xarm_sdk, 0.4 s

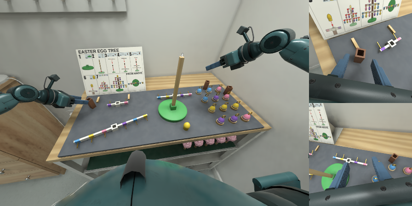R 550 -363 1116, 68 32 -66, 43 -90 0, 56. L 576 321 956, 55 -44 -71, -62 -79 1, 53. Base. Camera 110 -12 1339, 71 -10 -70, -14 -99 0
right.set_servo_cartesian([550.1, -363.1, 1116.3, 179.9, -48.5, 25.3])
right.set_gripper_position(429)
left.set_servo_cartesian([576.0, 321.3, 956.1, 179.5, -44.9, -37.8])
left.set_gripper_position(412)
base.move(0.0, 0.0, 0.0)

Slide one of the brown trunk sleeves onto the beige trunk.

right.set_servo_cartesian([550.1, -363.1, 1116.3, 179.9, -48.4, 25.3])
left.set_servo_cartesian([591.7, 311.8, 928.1, 179.6, -45.0, -36.0])
base.move(0.0, -0.1, 0.0)
